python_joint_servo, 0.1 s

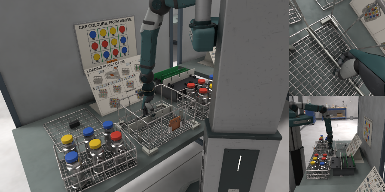R joints -75 91 82 12 23, 132 374 794, -39 -53 -75, 48 58 -66, 7, tips 17 48 121, 23 69 98, 5 71 104. Torso joints 930. Base. Camera -835 268 1443, 87 14 -46, 13 -99 -6
arm.servo_j([-1.310, 1.581, 1.431, 0.205, 0.406])
arm.gripper.move(0.007)
arm.move_thumb(0.017, 0.048, 0.121)
arm.move_index(0.023, 0.069, 0.098)
arm.move_middle(0.005, 0.071, 0.104)
torso.move(0.930)
base.move(0.000, 0.000, 0.000)

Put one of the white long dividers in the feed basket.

arm.gripper.move(0.008)
arm.move_index(0.023, 0.070, 0.098)
arm.move_middle(0.005, 0.070, 0.104)
